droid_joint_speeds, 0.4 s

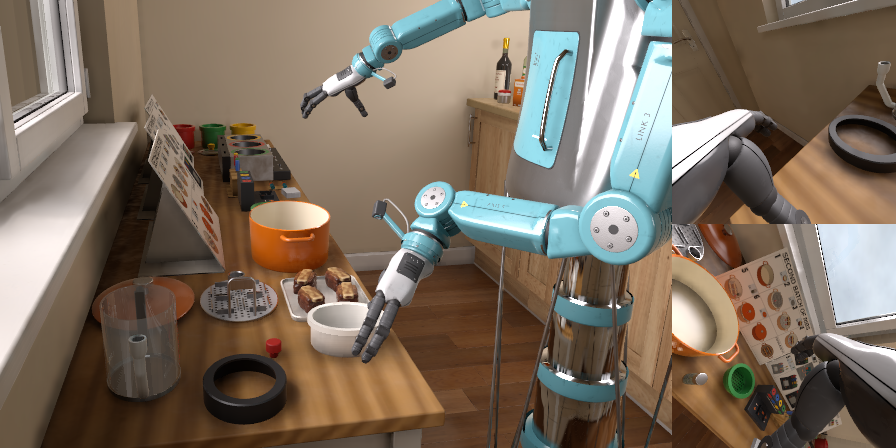R joints 2 93 -25 89 58 -25 5, 430 -642 1044, 8 -47 -88, 98 17 0, 96, tips 15 -29 113, 21 122 114, 4 123 115. L joints 5 0 -45 85 -43 -90 136, 384 109 828, 46 -8 -89, -17 -99 1, 96, tips 15 29 113, 21 -122 113, 4 -123 115. Torso joints 437. Base. Camera 439 974 1269, -1 -95 -30, -100 1 2

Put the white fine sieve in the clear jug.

[0.00, 0.01, -0.01, 0.01, -0.01, 0.00, 0.02, 0.00, 0.000, 0.000, 0.000, 0.000, 0.000, 0.000, 0.000, 0.000, 0.000, 0.00, 0.00, 0.00, 0.01, 0.00, 0.00, 0.00, 0.00, 0.000, 0.000, 0.000, 0.000, 0.000, 0.000, 0.000, 0.000, 0.000, 0.000, 0.060, -0.287, 0.272]
